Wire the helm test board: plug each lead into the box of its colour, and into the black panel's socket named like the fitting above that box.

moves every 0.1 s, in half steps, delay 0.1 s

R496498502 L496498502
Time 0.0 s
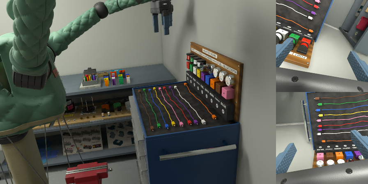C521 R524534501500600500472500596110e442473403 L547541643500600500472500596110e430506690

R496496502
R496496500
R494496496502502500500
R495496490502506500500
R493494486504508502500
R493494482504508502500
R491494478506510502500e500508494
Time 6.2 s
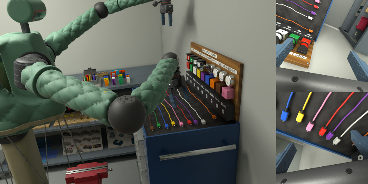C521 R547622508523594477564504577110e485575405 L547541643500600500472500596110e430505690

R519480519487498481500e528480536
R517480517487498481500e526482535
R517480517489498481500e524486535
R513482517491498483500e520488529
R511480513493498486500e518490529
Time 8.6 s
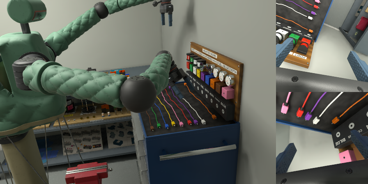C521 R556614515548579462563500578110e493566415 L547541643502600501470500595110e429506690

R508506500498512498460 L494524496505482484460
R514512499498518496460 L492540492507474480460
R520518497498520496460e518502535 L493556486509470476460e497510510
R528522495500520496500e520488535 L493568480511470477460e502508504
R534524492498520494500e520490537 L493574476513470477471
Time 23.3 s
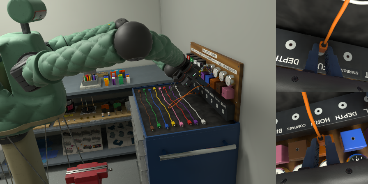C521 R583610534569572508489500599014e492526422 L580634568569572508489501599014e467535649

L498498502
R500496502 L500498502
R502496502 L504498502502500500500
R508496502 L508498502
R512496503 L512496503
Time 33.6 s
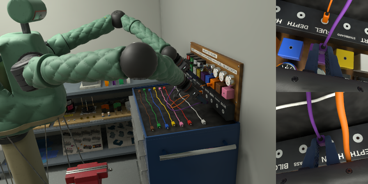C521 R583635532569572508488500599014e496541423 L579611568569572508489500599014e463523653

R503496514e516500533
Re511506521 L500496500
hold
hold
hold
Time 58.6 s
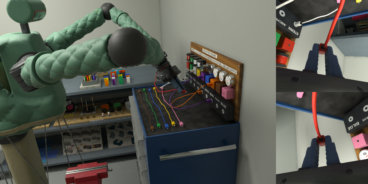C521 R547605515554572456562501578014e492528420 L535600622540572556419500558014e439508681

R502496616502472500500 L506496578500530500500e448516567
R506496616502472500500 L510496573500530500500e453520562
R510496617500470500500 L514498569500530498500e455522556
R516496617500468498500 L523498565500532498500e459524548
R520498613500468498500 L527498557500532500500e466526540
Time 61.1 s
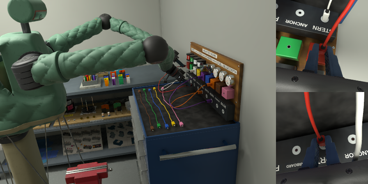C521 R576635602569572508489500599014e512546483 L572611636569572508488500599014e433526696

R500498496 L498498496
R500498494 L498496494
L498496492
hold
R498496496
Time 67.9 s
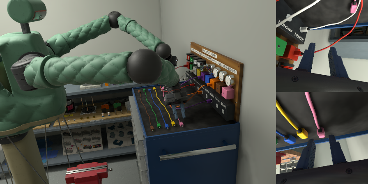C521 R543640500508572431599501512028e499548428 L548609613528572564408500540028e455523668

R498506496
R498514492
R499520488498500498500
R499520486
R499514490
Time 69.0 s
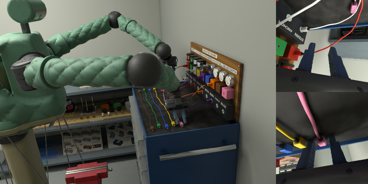C521 R543646496509572431599500512026e499551427 L548609613528572564408500540028e455523668

hold
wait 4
R496494500
hold
hold
hold
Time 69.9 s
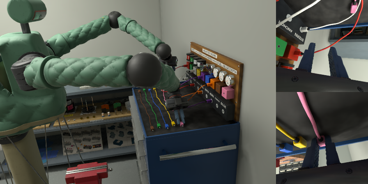C521 R543646496509572431599500512014e499551426 L548609613528572564408500540028e455523668

R496482502 L492496496500496500500
R496466500 L489496487500490500500
R499452490 L479496471500486500500
R499450478 L472496458500482500500e528514457
R502464464 L467496444500482498500e531512450
R503482452 L465496434500480498500
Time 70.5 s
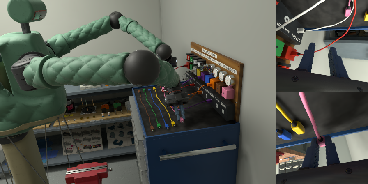C521 R543637493509572431599500512014e496546421 L544609606521572566405500530028e459523661

R503496436 L466498430500480500500
R506498424 L468498432500480502500e532504432
R508496416 L473500435500480500500e528486421
R507494414 L479502441500480500500e528496423
R506494420 L488524455500480500500e531530438
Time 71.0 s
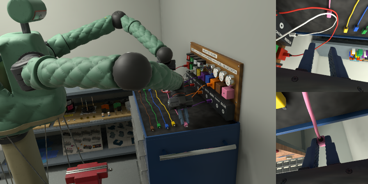C521 R545636474509572431599500512014e487546406 L537609588509572569401500513028e465521646

R506496428 L496550470500480500500e531536438
R505496440 L499574486498480500500e531538436
R505498452 L498582494498480500500e527550451
R502496468 L496588500500484500500e526570465
R499494482 L498586502500490498500e523576473
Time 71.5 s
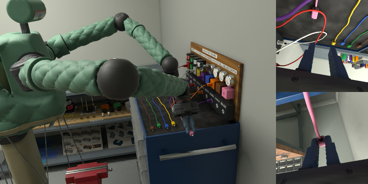C521 R547636457508572431599500512014e479547397 L537628582495572569400500493028e471530635

L496572502e519566477
R496496500 L496546500e513546481
L496522500500500500500
hold
hold
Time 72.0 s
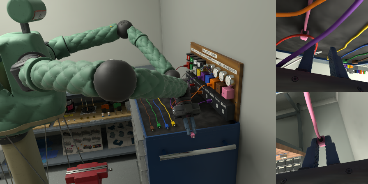C521 R547636456509572431599500512014e478547396 L537640582494572570400500491028e473538633

hold
hold
L506498506
L511500513
L511504527
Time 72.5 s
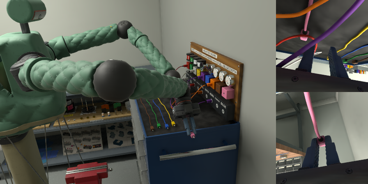C521 R547636456509572431599500512014e478547396 L538640583494572569400500491028e473538633

L506506540
L500506540
L496502530
R498496500 L495500516
hold
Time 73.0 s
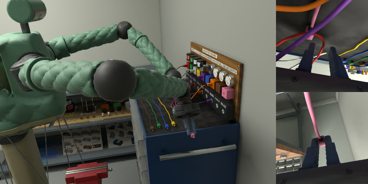C521 R547636456509572431599500512014e478547396 L539642591494572569400500491028e472539639

hold
L498496500498500500472
hold
L496496504500500500500
L496498502
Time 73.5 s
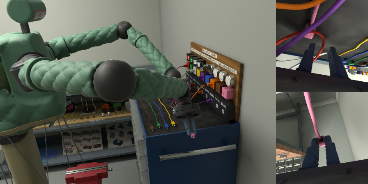C521 R547636456509572431599500512014e478547396 L539642590494572569400500491007e472539639

hold
hold
L498490504
L496480508e503498490
L493468520
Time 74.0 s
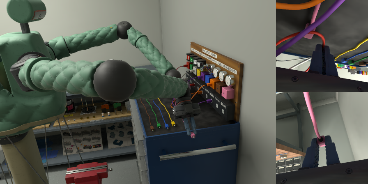C521 R548636456509572431599500512014e478547396 L539640591494572569400500491003e471538639

L490458538
L487462555
L484478567
L483492561e488500531
L488496545e495504516
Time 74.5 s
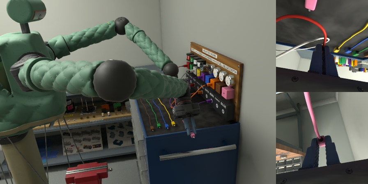C521 R547636456509572431599500512014e478547396 L536634603494572569400500492003e466532650

L493496524500500500524e502510502
Le506514492
L498498502
hold
L498494498
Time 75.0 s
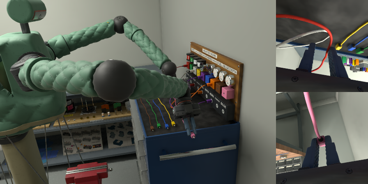C521 R548636456509572431599500512014e478547396 L536634607494572569400500492027e465531652

L499488490500502500500
L501486472500504500500
L509488452500506500500
L517494435500508500500
L526502427500510500500e530526427
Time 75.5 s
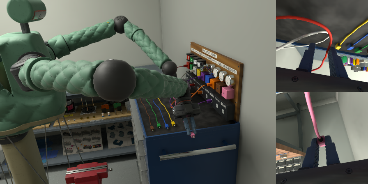C521 R547636456509572431599500512014e478547396 L538632598497572569400500495027e468532646

L532514426500512498500e532532420
L534526434500510498500e530544423
L529532447498508500500e528550431
L518528467498506500500
L509516482
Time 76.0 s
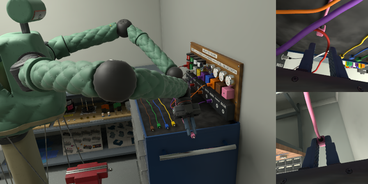C521 R548636456509572431599500512014e478547396 L546639582502572569400500503027e473538631

L500506492
hold
hold
hold
hold
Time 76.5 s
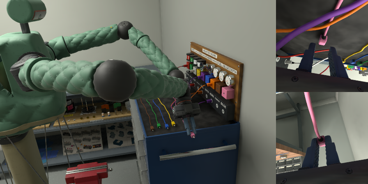C521 R547636456509572431599500512014e478547396 L547640581503572569400500504027e474539630

hold
L498500504
L498506506
L499514510
L499520512
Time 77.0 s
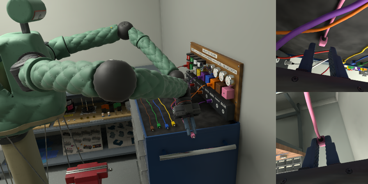C521 R547636456509572431599500512014e478547396 L547642582503572569400500504027e474540630

L497520512502498500500
L497516510
L498508506500500500500
hold
L496498502
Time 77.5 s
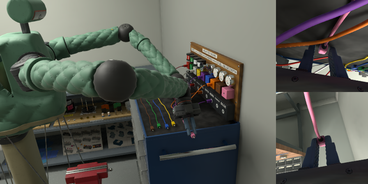C521 R547636456509572431599500512014e478547396 L547646584502572569400500503027e474543631

L496498502500500500473
hold
hold
hold
hold
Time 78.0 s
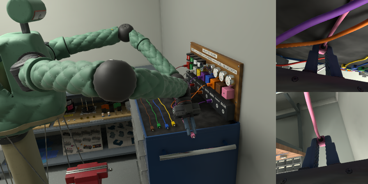C521 R547636456509572431599500512014e478547396 L547646583502572569400500503014e474543631

hold
hold
L496496500
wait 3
R496492502 L498484500
R496488504500498500500 L496470498500502500500e503494484
R496476508500492500500 L494452494500506500500e499478488
R495464512500486500500 L489440487500514498500e496470494
R497446516500476500500 L481432481500522498500e494462498
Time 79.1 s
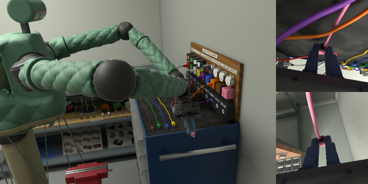C521 R547634457511572431599500516014e477545395 L547639582504572569400500506014e473536632

R499432520500466500500 L473430477500530500500e490454501
R503426522500462500500 L465428476500534502500e486448507
R507422520500460500500 L461422478500536500500e481444513
R513420521500462500500 L463422478500534500500e479444515
R519422523500460500500 L469424478500536500500e479450515
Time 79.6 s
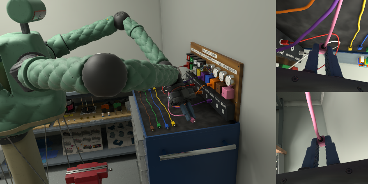C521 R549616461531572438589500546014e471539389 L539621576524572565406500534014e467518637

R523430523500460498500 L479432481500536500500e481458513
R525440525500462498500 L489442481500534500500e483466511
R528452530500460500500 L497454480500534502500e487476509
R532466534500460500500 L503468478500536502500e492488508
R532482536500460500500 L513482477500536500500e498498506
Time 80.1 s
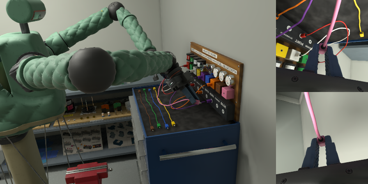C521 R556601468551572453567500574014e466535386 L536606570543572554422499562014e461507641

R530492538500462500500 L523492477500536500500e502508504
R530494542500460498500 L537496476498536500500e506514502
R528496544500460498500 L547498474498536498500
R524498547500460500500 L556502471500536498500
R519502549500460500500e510500509 L558510469500536500500
